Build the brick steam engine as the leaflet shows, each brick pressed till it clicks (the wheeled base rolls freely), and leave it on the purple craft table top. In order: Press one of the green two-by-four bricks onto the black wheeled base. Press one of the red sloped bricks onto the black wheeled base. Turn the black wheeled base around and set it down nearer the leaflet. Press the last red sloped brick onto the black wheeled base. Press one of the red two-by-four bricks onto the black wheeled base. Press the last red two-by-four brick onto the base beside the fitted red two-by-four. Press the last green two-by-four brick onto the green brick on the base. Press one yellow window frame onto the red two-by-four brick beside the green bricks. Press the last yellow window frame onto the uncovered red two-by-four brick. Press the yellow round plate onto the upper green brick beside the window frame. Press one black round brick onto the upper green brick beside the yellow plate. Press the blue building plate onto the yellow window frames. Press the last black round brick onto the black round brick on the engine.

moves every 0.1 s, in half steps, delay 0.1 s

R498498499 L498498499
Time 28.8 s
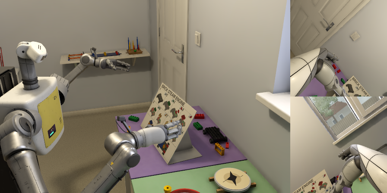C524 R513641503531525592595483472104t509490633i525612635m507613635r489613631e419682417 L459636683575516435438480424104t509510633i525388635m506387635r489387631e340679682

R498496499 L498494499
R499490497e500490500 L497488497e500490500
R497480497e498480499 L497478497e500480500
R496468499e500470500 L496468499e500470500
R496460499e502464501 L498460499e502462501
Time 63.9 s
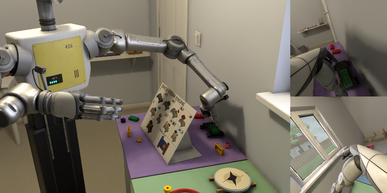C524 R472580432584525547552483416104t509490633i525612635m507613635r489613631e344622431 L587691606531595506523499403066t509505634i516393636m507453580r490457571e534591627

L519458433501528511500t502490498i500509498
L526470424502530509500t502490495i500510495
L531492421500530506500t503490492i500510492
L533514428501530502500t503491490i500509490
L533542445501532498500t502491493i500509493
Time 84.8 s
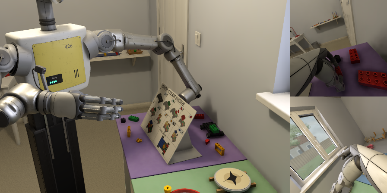C524 R472581432584525547552483416104t509490633i525612635m507613635r489613631e344622431 L556715667522596514547502412014t516471623i518429623m507452572r489456563e520594652

L521442450498508499500t501492497m500500497r500499498
L531458428496510499500
L538476413494512498500
L541484408495512496500t501492498m500499499r500499499
L541486408497512497500
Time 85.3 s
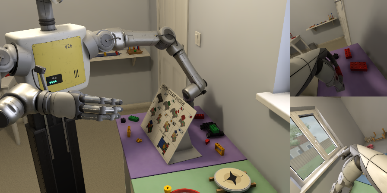C524 R472581432584525547552483416104t509490633i525612635m507613635r489613631e344622431 L565704647525597508538498408014t516471622i518429623m507452568r489454561e524586648

L539486407496512499500
L539484407496512499500
L540484405495512496500
L540484405495510496500t501492498i501506499
L540486405494512498500t501491497
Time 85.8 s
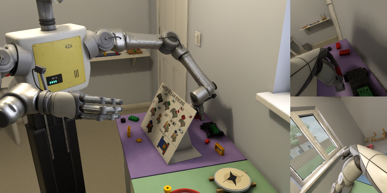C524 R472581432584525547552483416104t509490633i525612635m507613635r489613631e344622431 L575701624527596502529494404014t516471623i518429623m507451568r489454560e528589641

L539488409496512499500t501491497
L534502425497510497500t501492497
L525518441497508497500
L512532466
L501534488
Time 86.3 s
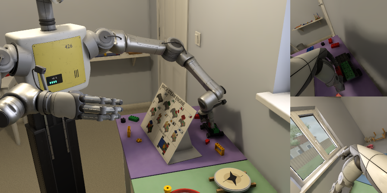C524 R472581432584525547552483416104t509490633i525612635m507613635r489613631e344622431 L585702604527596497521491403014t516471622i518429623m507451568r489454560e532596629

L496522499498502499500
hold
hold
L498496501501500498500
hold
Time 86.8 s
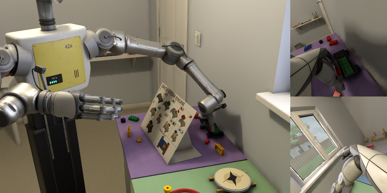C524 R472580432584525547552483416104t509490633i525612635m507613635r489613631e344622431 L585706603528596496520491402014t516471622i518429623m507451568r489454560e532600626

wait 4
L496496501
hold
hold
hold
L502500501502496501500
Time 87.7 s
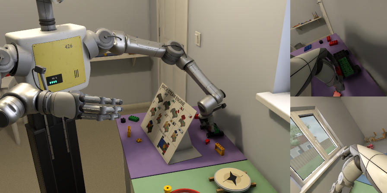C524 R472580432584525547552483416104t509490633i525612635m507613635r489613631e344622431 L585706603528596496520491402014t516471622i518429623m507451568r489454560e532600627

L504504501502494499500
L502506501502496499500
L499506502
hold
hold
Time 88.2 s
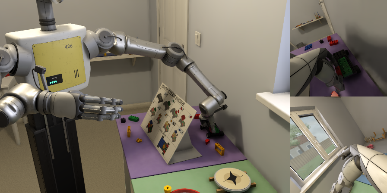C524 R472581432584525547552483416104t509490633i525612635m507613635r489613631e344622431 L586708604528596499522492403014t516471622i518429623m507451568r489454560e532602625

hold
L498500499
L500502500
L500502500
L498502499
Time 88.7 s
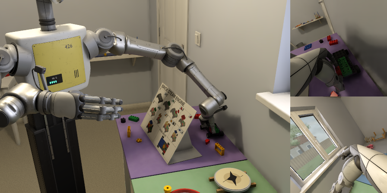C524 R472581432584525547552483416104t509490633i525612635m507613635r489613631e344622431 L586709604528596499522492403014t516471622i518429623m507451568r489454560e532603624

hold
hold
hold
hold
Lt500494498i500505498
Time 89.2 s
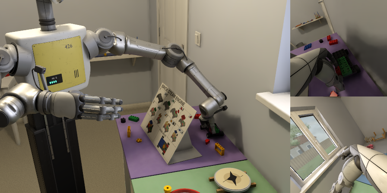C524 R472580432584525547552483416104t509490633i525612635m507613635r489613631e344622431 L586709604528596499522492403014t516470622i518429623m507451568r489454560e532603624

Lt500498500i500502500
Lt500501500i500499500
hold
Lt500501500i500499500
L498498501t500501500i500498500
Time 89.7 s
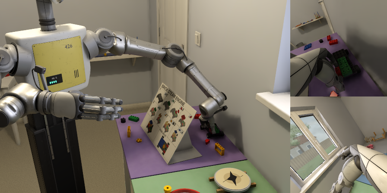C524 R472581432584525547552483416104t509490633i525612635m507613635r489613631e344622431 L586709604528596499522492403016t516472622i518428623m507451568r489454560e532603624

L498496501t500502500
L498486501
L498476501i500499500m500501505r500502504
L496472507m500501506r500501506
L494472513m500500506r500501507
